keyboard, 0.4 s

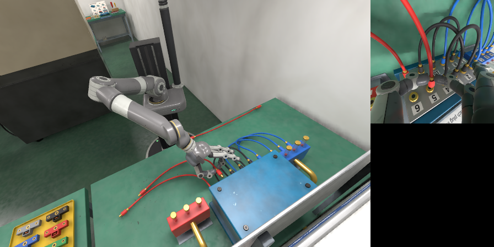R 60 684 389, 61 77 -19, 76 -50 40, 9, tips 0 -18 158, 30 101 174, 0 14 161, -30 100 174. Base. Camera 811, -9 70 71, 99 12 0

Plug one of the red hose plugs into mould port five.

> d2 f4 s3 x9 thumb 0 -5 4 index 0 -6 2 middle 0 8 7 ring 0 -8 3
